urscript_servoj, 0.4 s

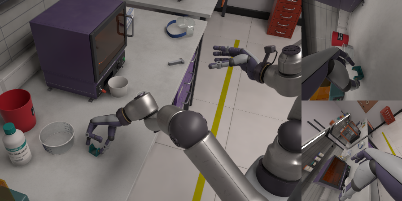R joints -60 -12 129 94 -89 10, 346 -204 344, 97 17 -19, 15 -98 -15, 106, tips 16 -12 136, 28 115 137, 6 116 138, -18 116 134. L joints -27 57 92 -96 62 78, 660 85 32, 11 64 -76, -99 5 -10, 25, tips 17 -18 137, 25 -84 138, 5 -36 98, -11 -31 88. Camera 194 638 885, 31 -68 -67, -90 -43 3
servoj([-1.0522, -0.2053, 2.2490, 1.6439, -1.5488, 0.1676]) # right
rq_move(0) # right
set_thumb([0.016, -0.012, 0.136]) # right
set_index([0.028, 0.115, 0.137]) # right
set_middle([0.006, 0.116, 0.138]) # right
set_ring([-0.018, 0.116, 0.134]) # right
servoj([-0.4693, 0.9883, 1.6001, -1.6704, 1.0852, 1.3683]) # left
rq_move(194) # left
set_thumb([0.017, -0.018, 0.137]) # left
set_index([0.025, -0.084, 0.138]) # left
set_middle([0.005, -0.036, 0.098]) # left
set_ring([-0.011, -0.031, 0.088]) # left

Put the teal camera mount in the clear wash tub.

servoj([-0.4607, 0.9892, 1.6088, -1.6829, 1.0813, 1.3800]) # left
rq_move(206) # left
set_thumb([0.017, -0.024, 0.137]) # left
set_index([0.025, -0.079, 0.138]) # left
